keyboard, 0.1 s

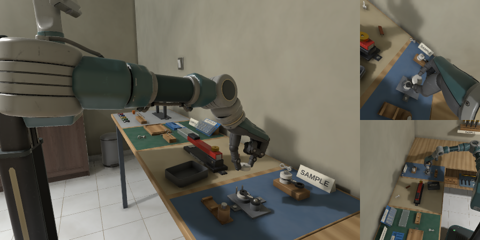R 168 252 535, 0 100 0, 92 0 40, 14, tips 15 26 124, 15 65 125, 7 45 63, -10 43 56, -22 42 51. Camera 358, 0 24 97, 100 1 0

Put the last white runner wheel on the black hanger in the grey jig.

> f15 s1 x14
